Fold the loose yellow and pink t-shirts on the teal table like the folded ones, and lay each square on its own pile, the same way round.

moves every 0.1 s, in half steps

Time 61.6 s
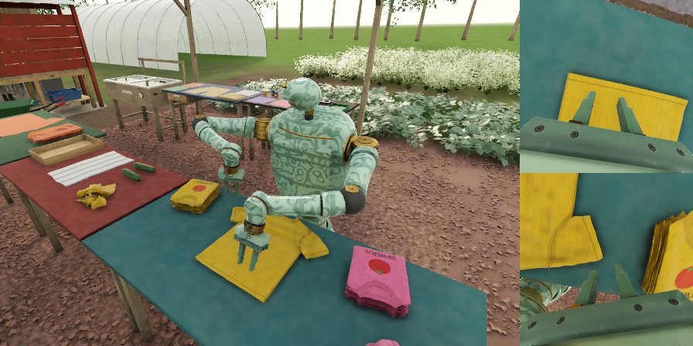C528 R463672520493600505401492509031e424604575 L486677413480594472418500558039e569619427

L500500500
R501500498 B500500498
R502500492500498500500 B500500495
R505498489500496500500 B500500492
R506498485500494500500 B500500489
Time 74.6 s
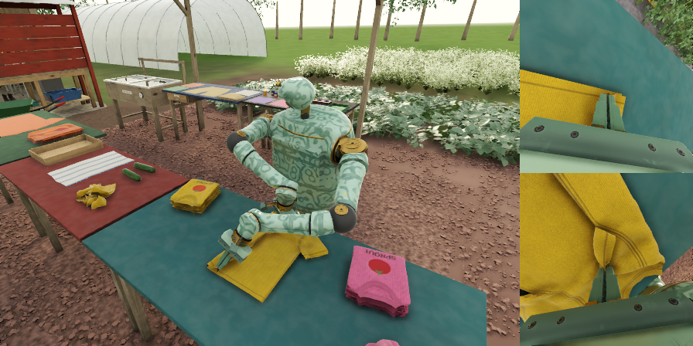C528 R520687477494598520460479589003e475603511 L461690424444581485426459553002e562633422

R507522496496508505500 L504508499501500502500
R504512499 L502502501501500502500
R502502501498502501500
hold
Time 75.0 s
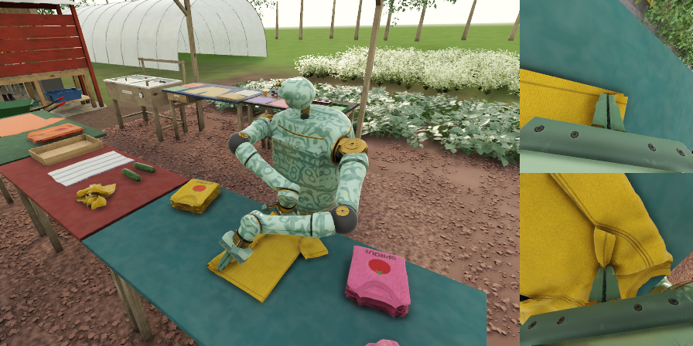C528 R520689476492598519463480591003e476604510 L461691424443581486427457553002e563633422

hold
R499500502
R499500502500500500510 L500500500500500500510
R502498501500500500507 L502498501500500500507
R503498497502500501503 L504496499500500500504
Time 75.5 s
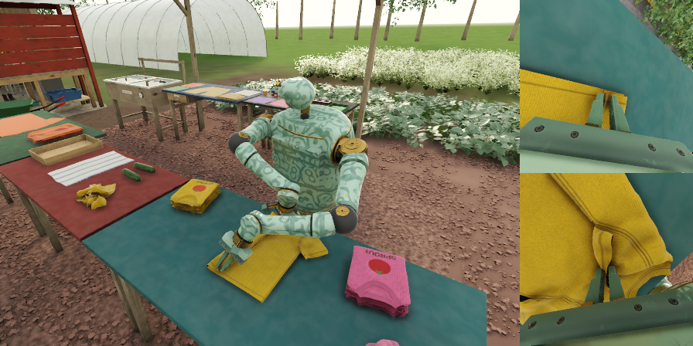C528 R520689476492598519463480591009e476604510 L461691424443581486426458553012e563633422

R504498495 L505494497
R502498494500500500508 L505494495500500500512
R501496496 L505494497
R501496496 L504494499500500500513
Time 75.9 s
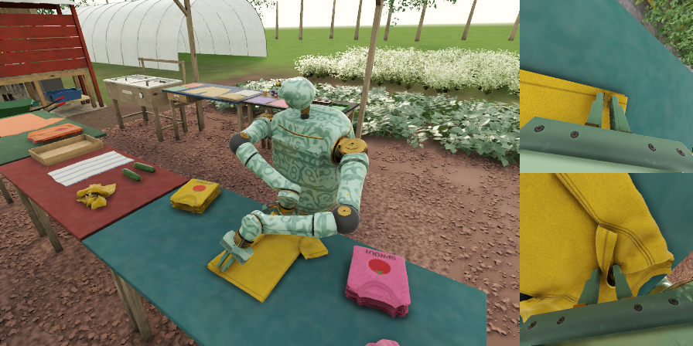C528 R521689475492598519463479590024e477604509 L462690423443581485426458553025e564633421

R504498493499500498500 L507494498
R505498489497500495500 L509496496
R507498481494502492500 L512496493
R511498474492502492500 L515496490500500500504
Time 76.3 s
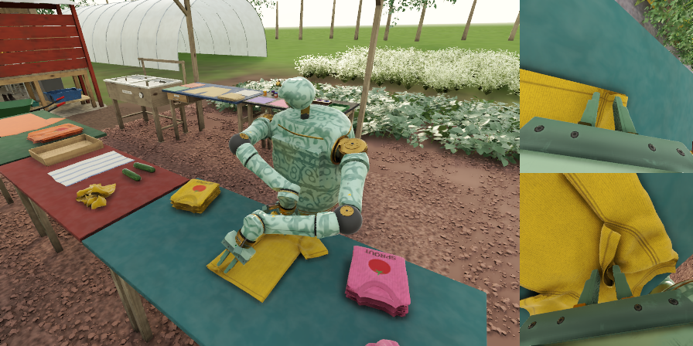C528 R522688472496598517463482591024e477605509 L464689422443581485426458553025e566632420

R515496467491500487500 L518492486
R514494464490500485500 L523488483500500500504
R506490471488500484500 L525482484498500499500
R498484479485498486504 L525476484497500497500
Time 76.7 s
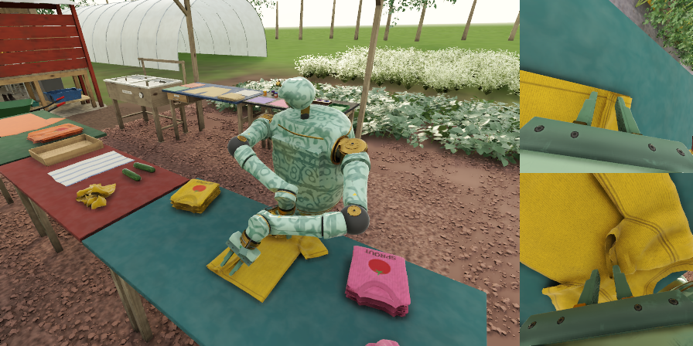C528 R524687465506599510461493592024e475608510 L469687418443581485426458553033e571631418

R492474485485492488500 L523472485494502492500
R490466491486486492504 L520470487491502489504
R491462495487484494500 L515470492489502487500
R492462498488484497504 L512470493487500486500
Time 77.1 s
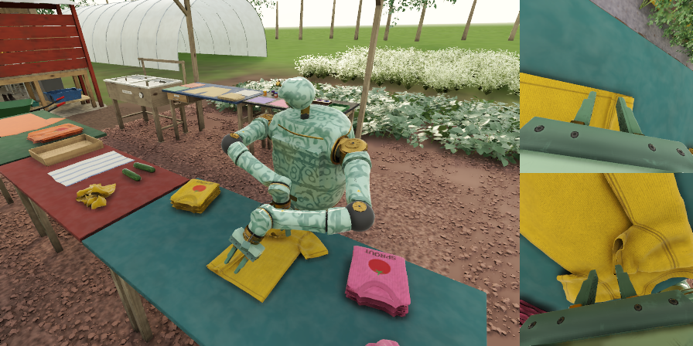C528 R522680463513599500453506588032e468606514 L473681416449584481424467556037e572626417

R492460500490484499500 L510472494488502484500
R491460502489482501500 L507472496488502484503
R491464504491484502500 L505474497489502487500
R491470504493486502504 L504478499491502489500
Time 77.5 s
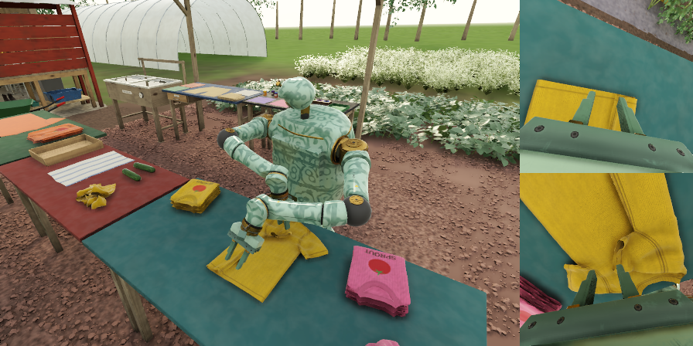C528 R520672463513599494443512581036e464601517 L475675414457587474422480560040e569621417

R495476505495490503500 L504484501492500490500
R497482503497492503500 L502488501496500493500
R497490503 L500492500497500497500
hold
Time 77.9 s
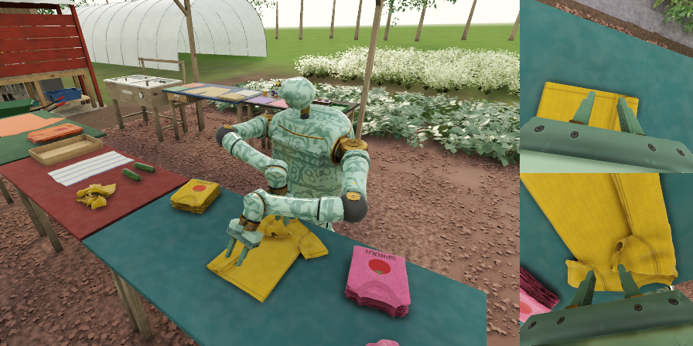C528 R519668464511599492438513577040e463599518 L475672414462587470422486561040e567618417

hold
R494498507 L513496497501502498500
R484496514 L527494491501504496500
R469492523 L543492485504506493500
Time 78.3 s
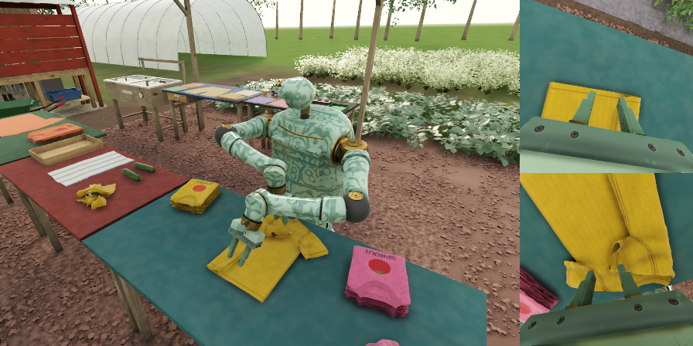C528 R517668465511599492438513577040e461598519 L478672413463588471422488562040e569618416

R457492528 L557490480505508491500e547482488
R447490533499500502500 L568488479503512488500
R440490538499500504500 L579488478504514486500
R434490538498500506500 L584486479506516485500
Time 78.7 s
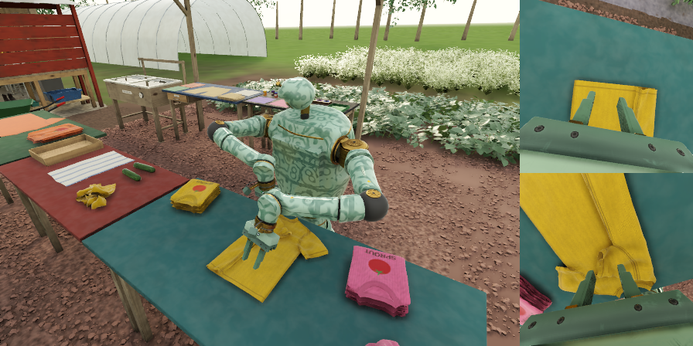C528 R506666472510599491437513577040e452596528 L492670409468592476427492568040e581615414

R432492537498500506500 L585488484507518483503
R428494534498500506500 L583490492505522483500
R428494530498502508500 L578490503505524483500
R432496523497502510500 L564494517505524483500
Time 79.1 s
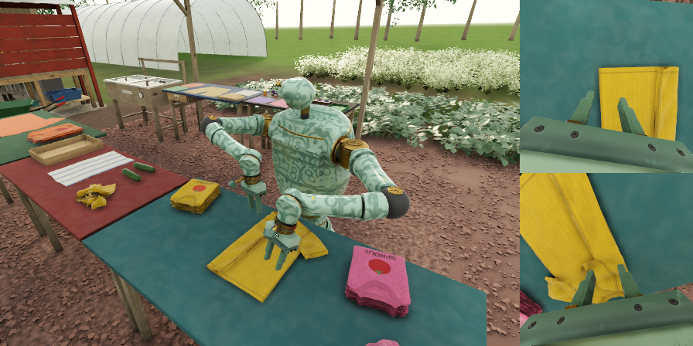C528 R491665479506599489437512577040e443594540 L510667407476596485437497578043e595612414

R436498514497500512500 L550498530504524485500
R435502501495502511500 L538500542502526484500
R433506488495504511500 L532502550502526484500
R430508475494504513500 L528504555502526484500
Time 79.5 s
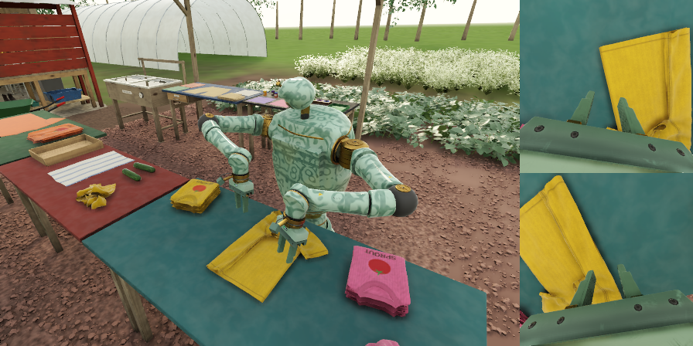C528 R476665479498599486438510578040e439594547 L519667415485598491453501588043e599611414

R429510464494506515500 L526504557502526486500
R429512458492508514500 L524506558502526486500
R428512451491508516500 L521508562501526488500
R432512444491508516500 L517506561501526490500
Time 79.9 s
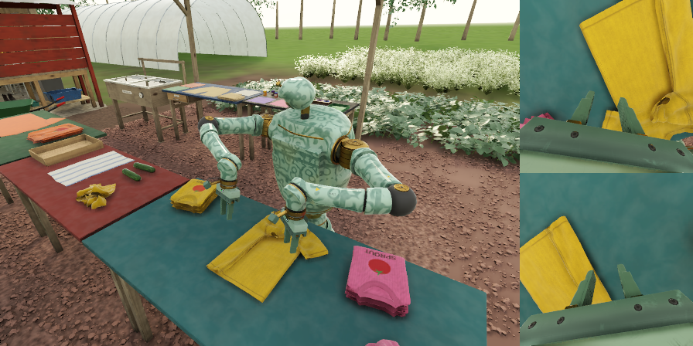C528 R460668470486597481441507580040e439597545 L524668428493600494472504596043e598610414

R438514438491508516500 L511506557503524490500
R448514432493508517500 L501508558505524491500
R455516428493508517500 L489510563506522493500
R463514422495506517500 L473512567505520495500
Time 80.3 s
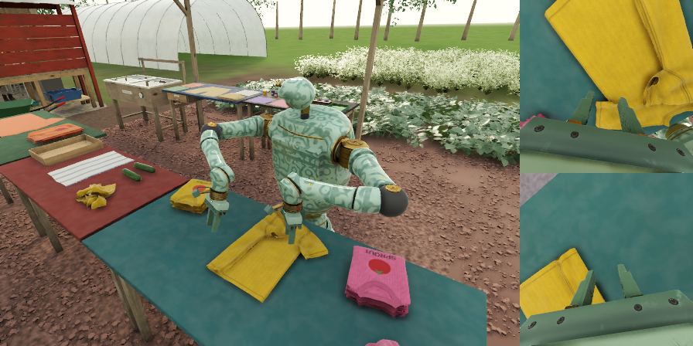C528 R448671456474594478445504583040e444602536 L524670440498600497489503599043e591611413

R472514422496506515500 L463514569505518497500
R482514429496506514500 L458512561502516499500
R490512437497506512500 L461510554502512499500
R495508451495504509500 L471508540502508499500
